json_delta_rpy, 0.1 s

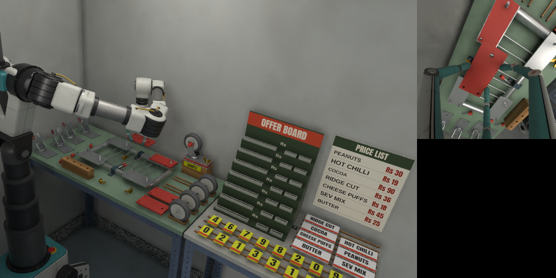R 528 -230 129, -1 0 -100, -100 0 1, 76, tips 0 -50 199, 36 22 199, -35 21 199. Base. Camera -736 -1220 981, 81 38 -45, 49 -86 13

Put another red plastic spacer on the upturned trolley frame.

{"arm": {"position": {"x": 2.6, "y": 27.0, "z": -6.2}, "grip": 0.34}}
